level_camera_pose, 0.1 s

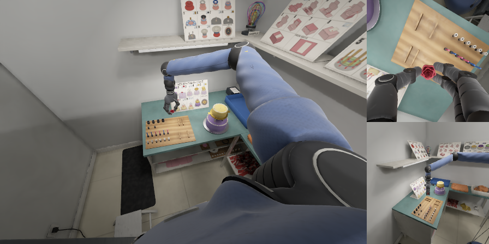R -96 696 782, 0 100 0, -81 0 -59, 25, tips 0 -26 176, 15 22 178, -15 22 178. Base. Camera 913, 0 73 68, 100 0 0
R476674445500600500419500441025t500500500i500500500m500500500 B500500500

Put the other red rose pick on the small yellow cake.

R492669447500600499422500438010t500508498i500494498m500496499
